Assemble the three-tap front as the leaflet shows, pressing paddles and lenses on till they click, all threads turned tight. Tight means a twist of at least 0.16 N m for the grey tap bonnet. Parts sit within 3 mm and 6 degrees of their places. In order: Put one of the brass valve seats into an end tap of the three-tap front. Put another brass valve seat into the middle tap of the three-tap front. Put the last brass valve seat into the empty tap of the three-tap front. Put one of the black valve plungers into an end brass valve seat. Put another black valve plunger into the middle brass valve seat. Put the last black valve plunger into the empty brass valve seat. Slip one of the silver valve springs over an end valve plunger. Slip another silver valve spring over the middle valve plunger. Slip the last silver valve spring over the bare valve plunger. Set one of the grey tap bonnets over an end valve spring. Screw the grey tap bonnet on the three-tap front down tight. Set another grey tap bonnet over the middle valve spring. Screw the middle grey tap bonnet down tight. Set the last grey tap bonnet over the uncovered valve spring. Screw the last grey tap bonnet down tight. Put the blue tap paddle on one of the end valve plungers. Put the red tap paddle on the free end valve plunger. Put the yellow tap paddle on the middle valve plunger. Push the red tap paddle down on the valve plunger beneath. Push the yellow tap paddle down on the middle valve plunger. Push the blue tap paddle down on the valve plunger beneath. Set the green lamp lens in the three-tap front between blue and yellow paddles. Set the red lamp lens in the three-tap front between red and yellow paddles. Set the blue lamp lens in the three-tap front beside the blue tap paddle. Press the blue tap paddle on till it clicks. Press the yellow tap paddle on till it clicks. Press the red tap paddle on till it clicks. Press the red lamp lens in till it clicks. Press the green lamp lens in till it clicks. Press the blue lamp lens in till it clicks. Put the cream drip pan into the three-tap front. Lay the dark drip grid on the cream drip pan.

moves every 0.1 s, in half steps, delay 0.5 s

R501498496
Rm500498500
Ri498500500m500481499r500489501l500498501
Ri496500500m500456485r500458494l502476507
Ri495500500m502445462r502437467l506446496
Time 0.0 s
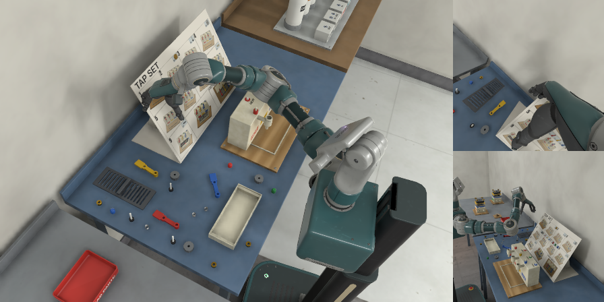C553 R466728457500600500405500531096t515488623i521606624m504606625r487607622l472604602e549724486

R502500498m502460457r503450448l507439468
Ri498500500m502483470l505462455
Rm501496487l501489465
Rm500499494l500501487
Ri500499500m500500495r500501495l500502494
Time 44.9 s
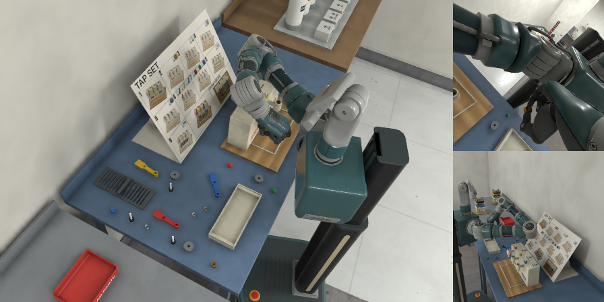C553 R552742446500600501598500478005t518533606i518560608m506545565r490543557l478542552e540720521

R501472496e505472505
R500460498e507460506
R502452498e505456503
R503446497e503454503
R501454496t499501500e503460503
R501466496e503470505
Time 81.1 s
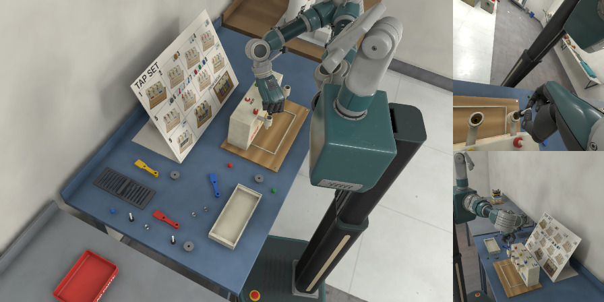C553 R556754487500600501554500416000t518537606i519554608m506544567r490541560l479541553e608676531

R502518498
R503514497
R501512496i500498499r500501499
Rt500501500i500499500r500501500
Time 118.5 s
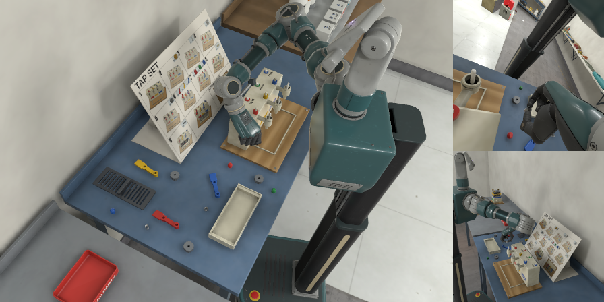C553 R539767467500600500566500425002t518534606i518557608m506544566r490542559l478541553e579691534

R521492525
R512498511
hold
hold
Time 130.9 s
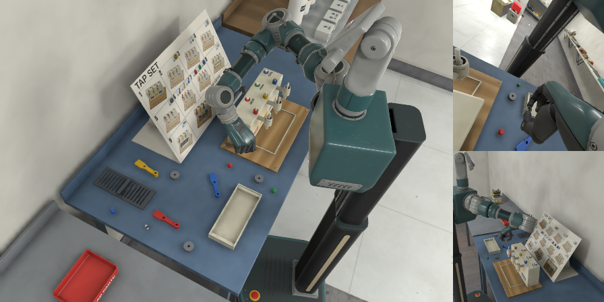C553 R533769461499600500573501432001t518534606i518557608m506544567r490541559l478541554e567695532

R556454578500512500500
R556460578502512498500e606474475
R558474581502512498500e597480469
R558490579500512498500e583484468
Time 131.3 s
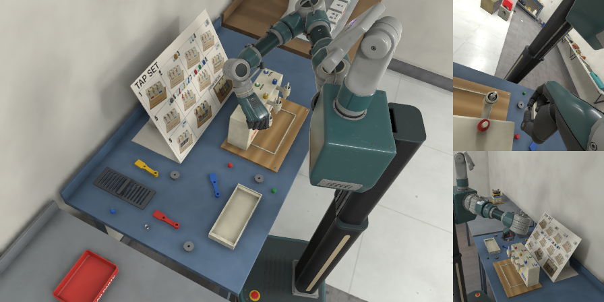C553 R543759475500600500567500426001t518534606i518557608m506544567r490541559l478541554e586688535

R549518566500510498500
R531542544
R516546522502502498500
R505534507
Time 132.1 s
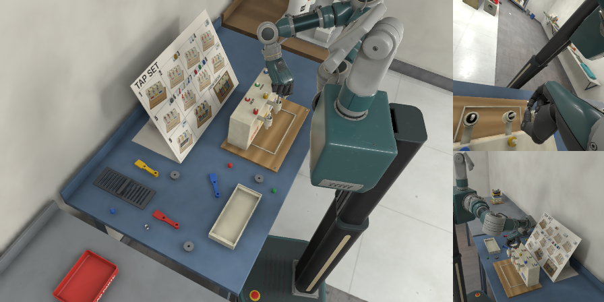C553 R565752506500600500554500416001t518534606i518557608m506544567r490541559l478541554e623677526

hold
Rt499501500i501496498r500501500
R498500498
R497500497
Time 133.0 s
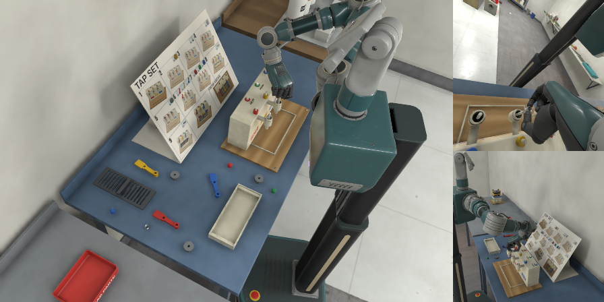C553 R566756507501600501554500416001t517534606i519557608m506544567r490542559l478541554e622677526

R502510498
R502510498
R500508498
R500508498
R500506498
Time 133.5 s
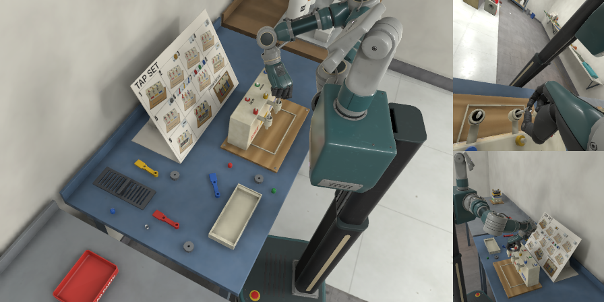C553 R565757507501600501554500416002t517534606i519557608m506544567r490542559l479541554e621677527

R502504498
hold
R501500496
R499500496
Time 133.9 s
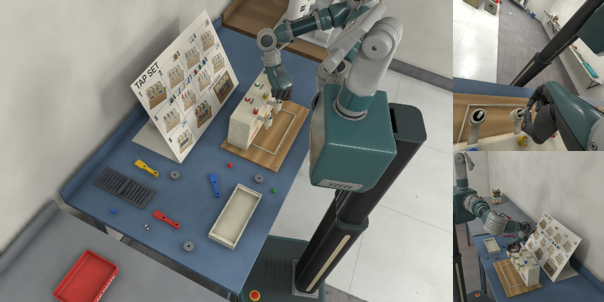C553 R566759507501600501554500416002t517534606i519557608m506544567r490542559l479541554e621677527

R497500495
R498500498
R498500500
R500500500t500502498
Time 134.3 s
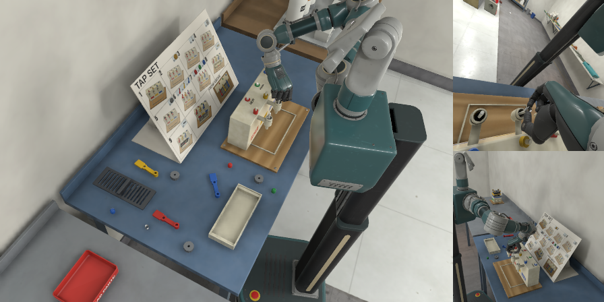C553 R566760507501600501554500416002t517534606i519557608m506544567r490542559l479541554e621677527

R500500500
R502502498
R501504496
R501508496
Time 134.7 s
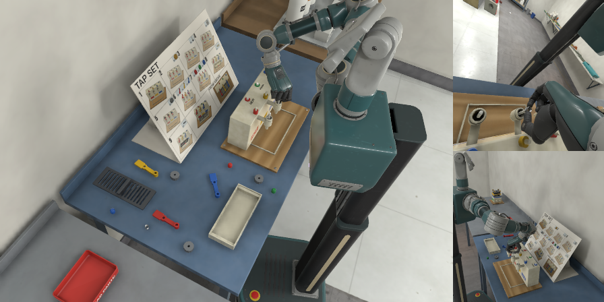C553 R566760507501600501554500416002t517534606i519557608m506544567r490542559l479541554e620677527

R501512496
R500516498
R500518498
R500516498
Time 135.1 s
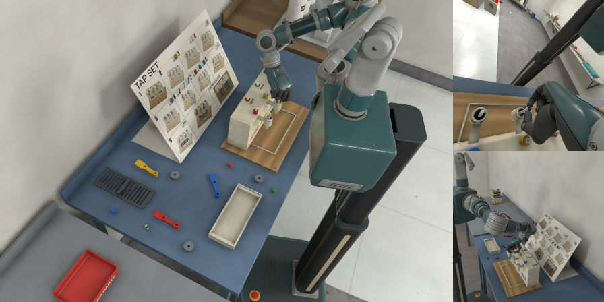C553 R566760507501600500554500416001t517534606i519557608m506544567r490542559l479541554e620677527

R500512498t500501500i500497499
R500506498i500499500
Rt500499500i500501500
hold
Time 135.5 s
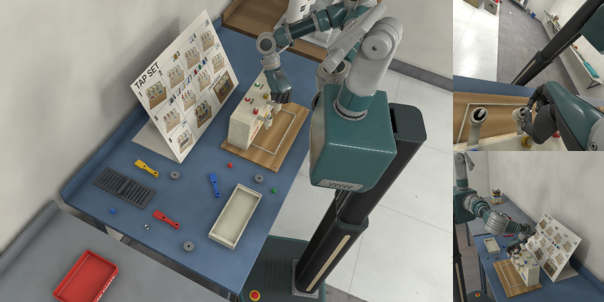C553 R566763507501600500554500416001t517534606i519557608m506544567r490542559l479541554e619677528

Rt500498500i500502499
Rt500497500i500502499
Rt500495500i499506499m500500501r500500501l500500501
Rt500497500i499505500m500500504r500498503l500500502
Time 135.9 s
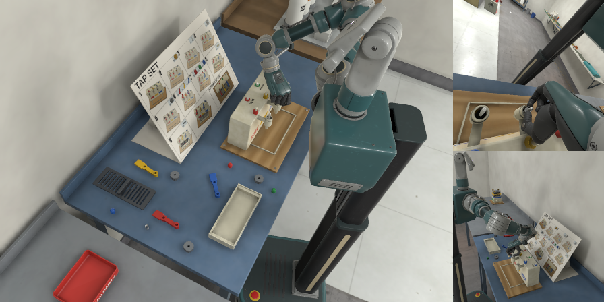C553 R566766507501600500554500416002t517534606i518558609m506544567r490542559l479541554e618677528

Rt500499500m500500506r500498503
Rm500500505r500498503l500500502
Rm500500503r500500502
Rm500500502r500500502l500500502
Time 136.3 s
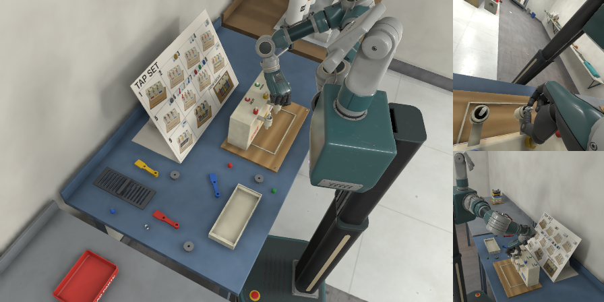C553 R566766507501600500554500416005t517532606i519560608m506544567r490542559l479541554e618677528

Rr500500502
Rr500500502
Rr500501502l501498502
R500498498t500499500i500501500
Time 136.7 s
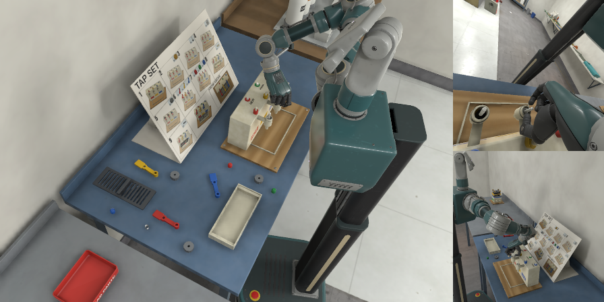C553 R566766507501600500554500416010t517529606i518565608m506543573r490539563l478541556e618677528

R498484498l500499501
R497466495
R491446488
R481434477
R455450455
R433478434
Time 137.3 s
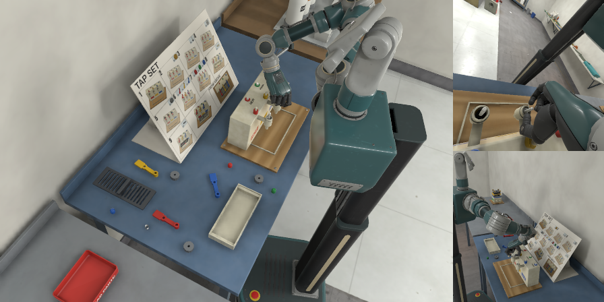C553 R566765507501600500554500416011t517529606i518565608m506543574r490540566l479539559e618677528

R421508423
R421524423
R421530423
R424530421500502502500
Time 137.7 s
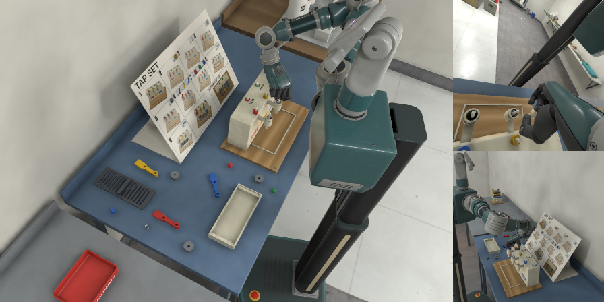C553 R563754504500600501553500416011t517528606i518566608m506543574r490540566l478539559e620676527

R424528421500512502500
R424528421500526502500e410524498
R426530422500540502500
R425530424500548502500
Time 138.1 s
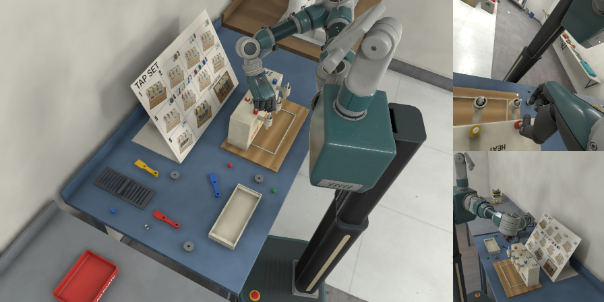C553 R547756489501600501554500416011t517528606i518566608m506543574r490540566l478539559e603682533

R427530424500554502500
R425528424502558502500
R425530424502560502500
R425530425500560502500e439518480
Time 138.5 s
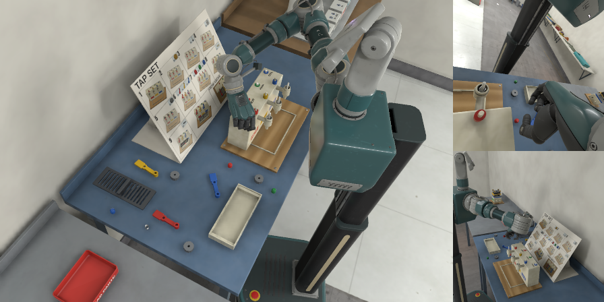C553 R527763470501600500539500408011t517528606i518566608m506543574r490540566l478539559e577690534

R426530428500562502500
R428528428502562502500
R430528429502562502500
R430528429501560504500
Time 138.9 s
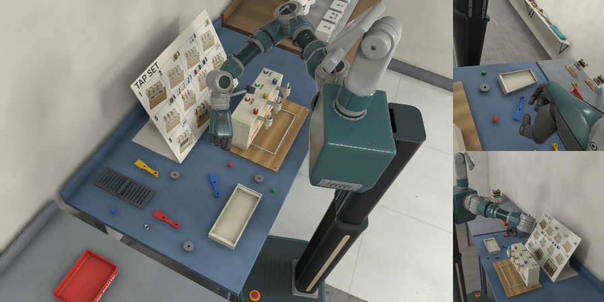C553 R513768456501600501505501400011t517528606i518566608m506543574r490540566l478539559e567694532

R429528426501560504500
R427528426501562504500
R424528427501564504500
R424528427502562502500
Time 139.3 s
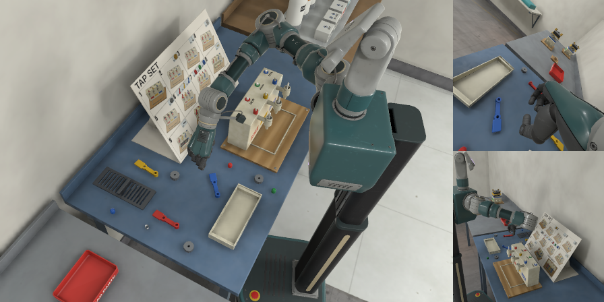C553 R497775441502600500462501408011t517528606i518566608m506543574r490540566l478539559e552699526

R424528427502560502500
R423530425502560502500
R424534427502556502500e452552385
R426536430503552503500e457540382
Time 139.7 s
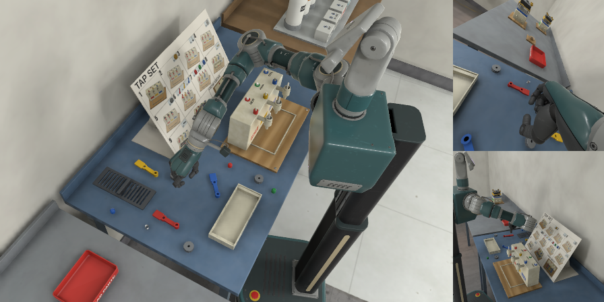C553 R480782424501600500423500437011t517528606i518566608m506543574r490540566l478539559e535715510

R437540443503542503500e471532393
R454542457502528502500e485524414
R474540478502516502500
R487530493
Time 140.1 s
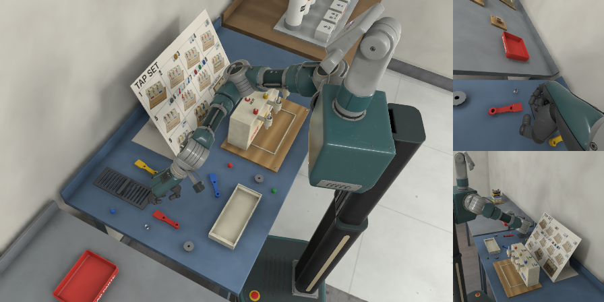C553 R463788408501600499404501474011t517528606i518566608m506543574r490540566l478539559e525728488

R496518499
hold
hold
hold
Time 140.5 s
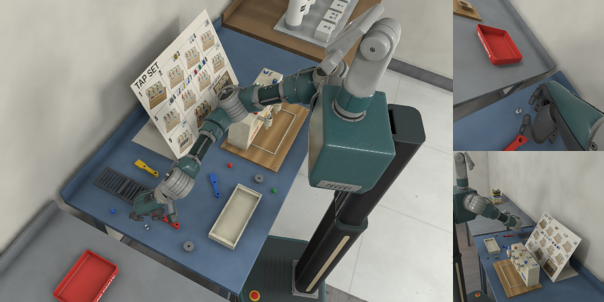C553 R453795398500600499400500494011t517528606i518566608m506543574r490540566l478539559e520733472

hold
hold
R504500501
hold
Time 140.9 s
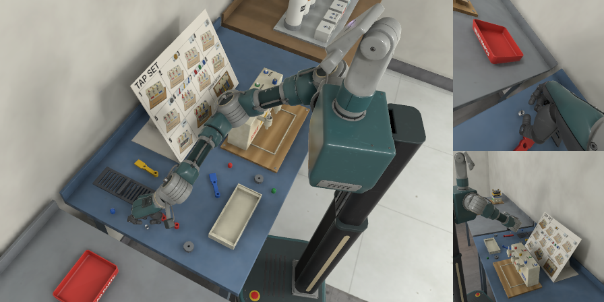C553 R452799397500600500400500496011t517528606i518566608m506543574r490540566l478539559e521735468

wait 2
R500510500
R498520502
R498526500502498500500
R498526500
R500526500
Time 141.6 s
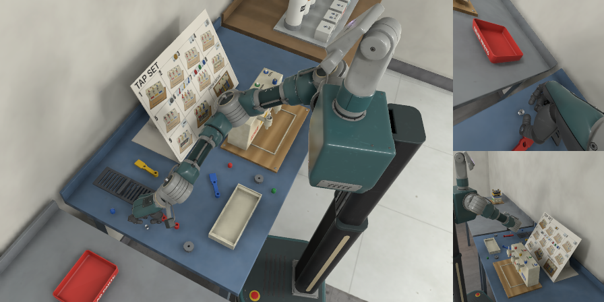C553 R453799398500600500400500496011t517528606i518566608m506543574r490540566l478539559e521735469

R500524498
R500520498
R500516498
hold
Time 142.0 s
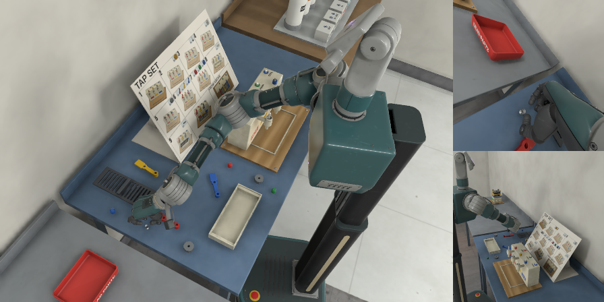C553 R452802398500600500400500496011t517528606i518566608m506543574r490540566l478539559e521736468

hold
hold
Rt500505500i500495500
hold
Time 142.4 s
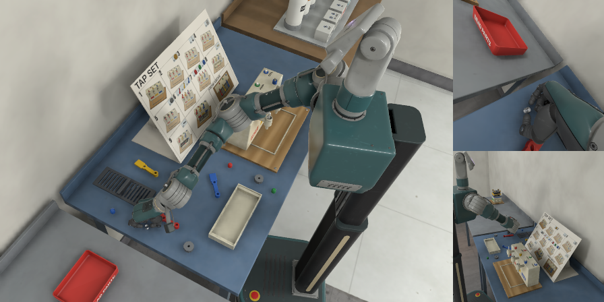C553 R452808398500600501400500495011t517528606i518566608m506543574r490540566l478539559e522738466

Ri501495500
Ri501495500
Ri501495500
Rt500502500i500495500
Rt501499499i500499499
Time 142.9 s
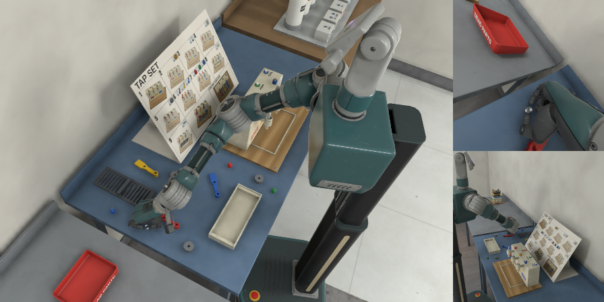C553 R451809398500600501400500495010t517529606i518565608m506543574r490540566l478539559e523738465

R502500498t501502499i500498498m500500498r500500498l501500498
Rm500500497r500500497
Rt500503499i500497499m500500497l501500497
Rm500500497r500500497
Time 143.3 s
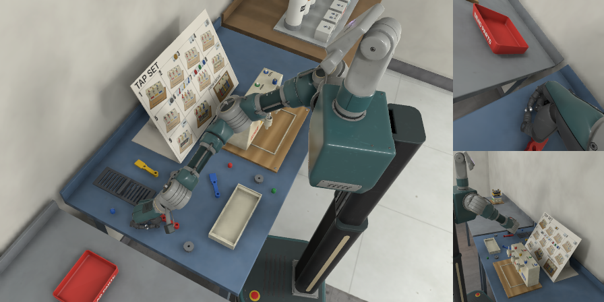C553 R451809398500600501400500495003t517533606i519558608m506543574r490540566l478539559e523738465

Rm500500497r500500497l500500498
Rt500502499m500500497l500501498
R502492498m500500497r499501498
R502482498
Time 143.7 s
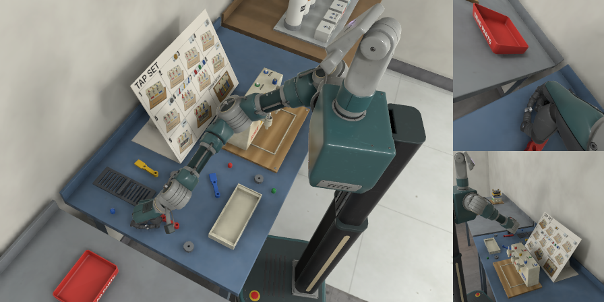C553 R451809398500600501400500495002t518533606i518557607m506543572r490540564l479539558e523738465

R500462498e487482511
R500440498i501496498m500501499r500501498l500501499
R500420498
R500404498
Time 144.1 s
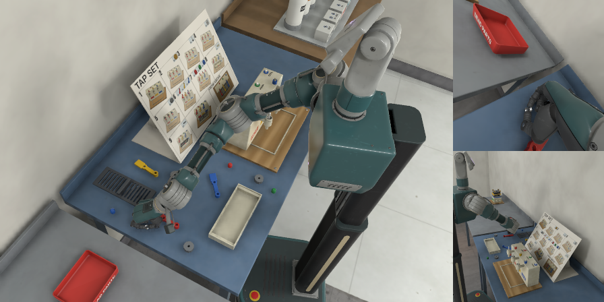C553 R452809398500600501400500495001t518534606i518557608m506543568r491540561l479539555e523738465

R502402498e477462519
R500410498e478462516
R500432498e484470509
R500452498
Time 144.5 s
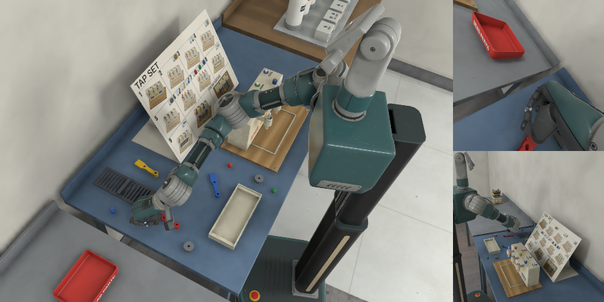C553 R451801398499600501400499495001t518534606i518557608m506544566r490541560l479540554e521735468

R503474497
hold
R502498498
hold
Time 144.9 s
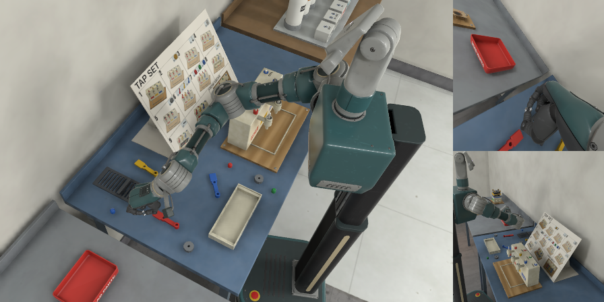C553 R451782399499600501400499495002t518534606i519557608m506544566r490542559l478541553e517728473

hold
B498503500
B491510500
B481520501
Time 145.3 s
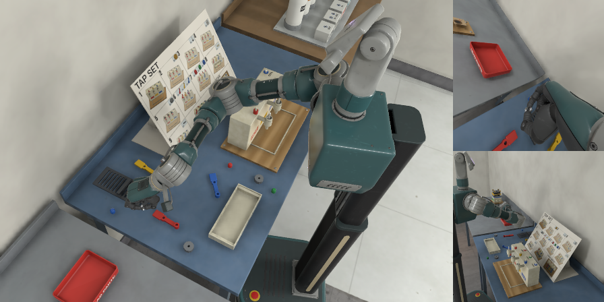C553 R451775399499600501400500495002t518534606i519557608m506544566r490542559l478541553e516725473

R506498491500500500500 B471529502
B463537503
B458542503
B455545502
B456544502
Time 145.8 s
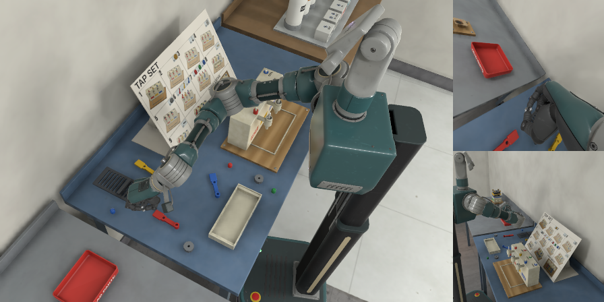C553 R453775397500600500400500495002t518534606i519557608m506544566r490542559l478541553e517725472

B459542502
B464536502
B471529502
B480520502
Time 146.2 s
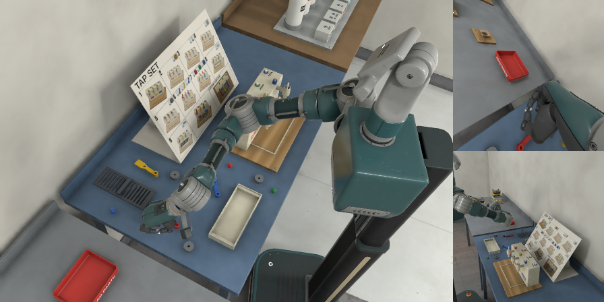C553 R467775376500600500400500494002t518534606i519557608m506544566r490542559l478541553e528725454

B490511501
Rt499501499
hold
hold
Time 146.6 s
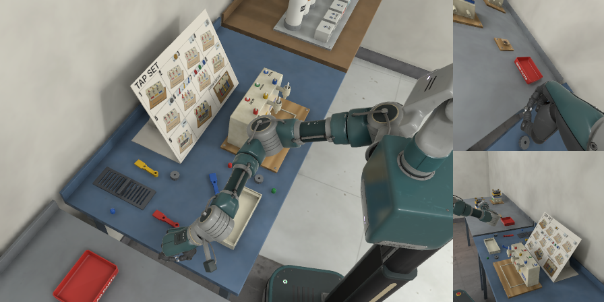C553 R482775356500600500400500494002t518534606i519557608m506544566r490542559l478541553e543725434

hold
hold
hold
hold
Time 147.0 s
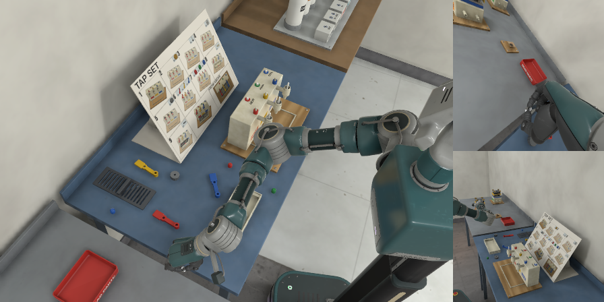C553 R485775351500600500400500494002t518534606i519557608m506544566r490542559l478541553e548725427

hold
R502500500
R506498508
R514496520500502500500
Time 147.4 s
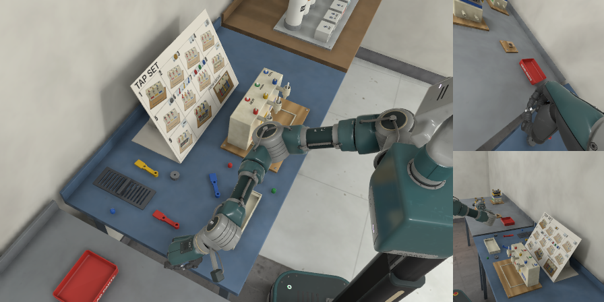C553 R485775352500600500400500494002t517534606i519557608m506544566r490542559l478541553e548725428

R524492540500506500500
R533490561500508500500
R543486580500514500500
R551486592500520500500e540494579
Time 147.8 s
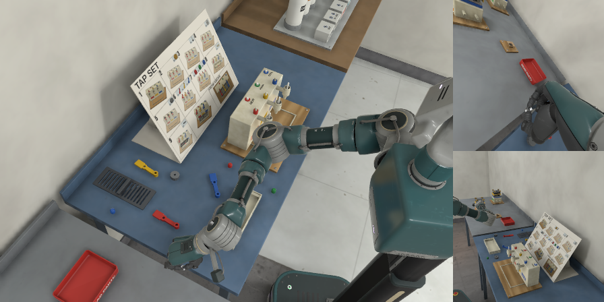C553 R485775352500600500400500494002t517534606i519557608m506544566r490542559l478541553e548725428

R554486596500524500500e543490580
R554484598500524500500e550490577
R552484598500526498500e555490574
R552484598502526498500e556484570
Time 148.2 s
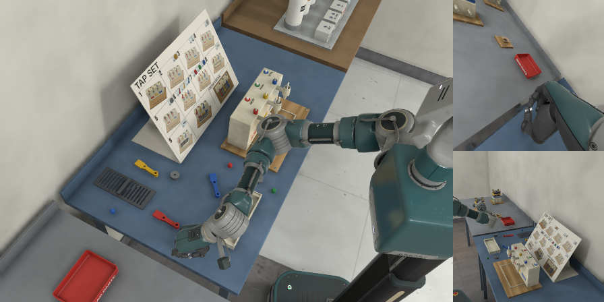C553 R490773362500600500400500498002t517534606i519557608m506544566r490542559l478541553e551726436

R554484596502528498500e559480567
R554484596500528500500e565478566
R552484596500528500500e567474565
R552484598500528498500e570468561
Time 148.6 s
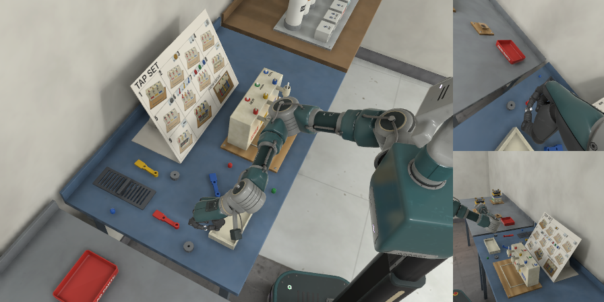C553 R503770386499600499402499518002t517534606i519557608m506544566r490542559l478541553e564724457

R552484598500530498500e574462556
R554484596502530498500e576458552
R554484596502530500500e579452549
R552484596500530500500
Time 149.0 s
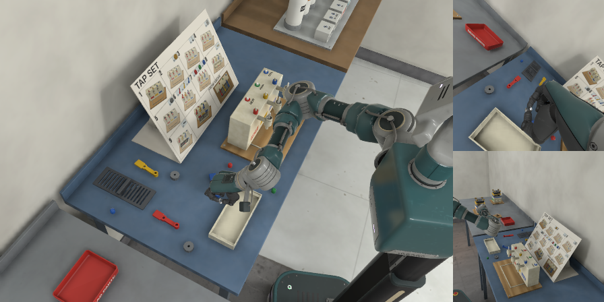C553 R513767404499600499406499535002t517534606i519557608m506544566r490542559l478541553e574721467

R554484596500530498500
R554484598500530498500
R552484596500530500500
R552482596502530500500
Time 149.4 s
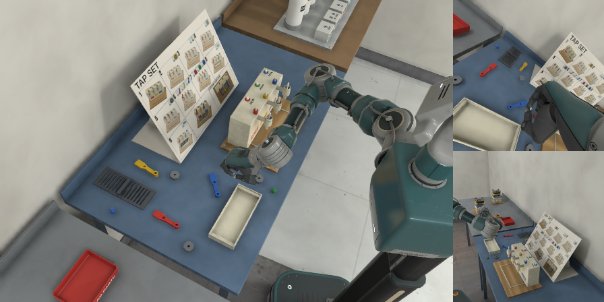C553 R525763428499600500418499557002t517534606i519557608m506544566r490542559l478541553e594711482

R554482596502530498500
R552482598500530500500
R552484598500530500500
R554484596500530500500
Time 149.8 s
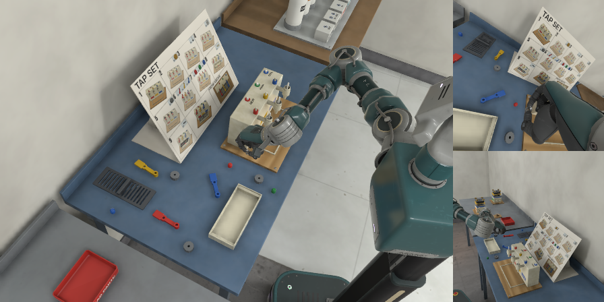C553 R535760447500600500430500572002t517534606i519557608m506544566r490542559l478541553e607701487

R554484596500528500500
R554484596502528500500e561448483
R554484598502528500500e553456481
R552484598500528500500
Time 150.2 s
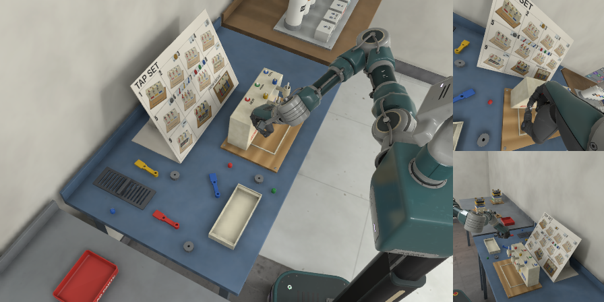C553 R546757468500600500447500585002t517534606i519557608m506544566r490542559l478541553e624686490

R554488598500526498500
R554490596500524498500
R554494596502524500500
R552500596502522500500
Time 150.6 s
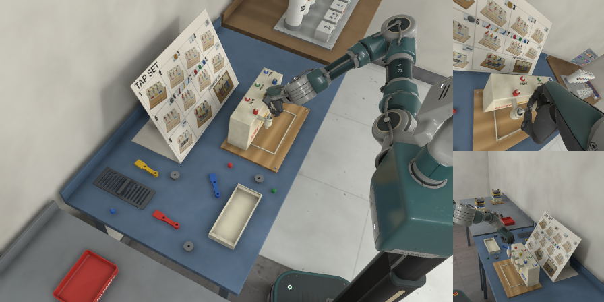C553 R557754489499600500467500594002t517534606i519557608m506544566r490542559l478541553e637672487

R545508584502516500500
R536514566500510500500
R522520538500506500500
R513522517
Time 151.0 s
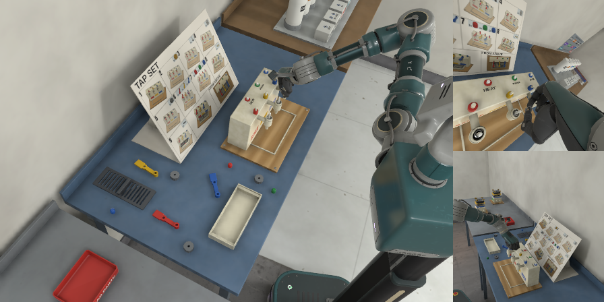C553 R568752510500600500485500599002t517534606i519557608m506544566r490542559l478541553e645664483

R503514505
hold
hold
hold
